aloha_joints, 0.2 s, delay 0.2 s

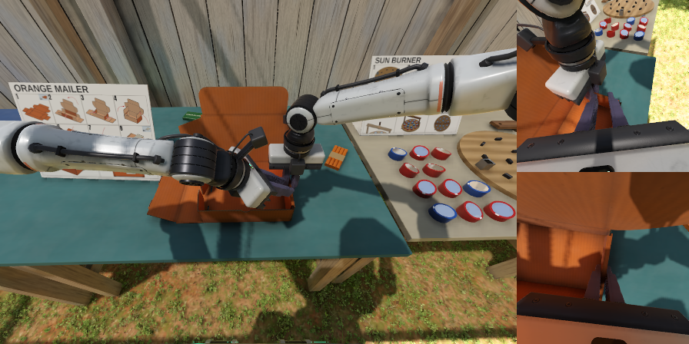R joints 105 18 -123 87 108 -62 60, 491 -88 42, 0 1 -100, 1 -100 -1, 10. L joints 89 32 -101 120 54 -42 42, 442 -65 123, 35 -63 -70, -87 -49 0, 25. Torso joints 359. Base. Head 0 48. Camera 148 0 506, 67 0 -74, 0 -100 0
[1.559, 0.565, -1.763, 2.090, 0.951, -0.730, 0.740, 0.19, 1.836, 0.310, -2.155, 1.525, 1.884, -1.085, 1.049, 0.08, 0.359, 0.000, 0.000, 0.000, -0.001, 0.838]

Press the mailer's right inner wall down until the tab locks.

[1.476, 0.518, -1.790, 2.033, 0.839, -0.707, 0.776, 0.00, 1.831, 0.289, -2.161, 1.515, 1.879, -1.090, 1.061, 0.07, 0.357, 0.000, 0.000, 0.000, -0.002, 0.836]
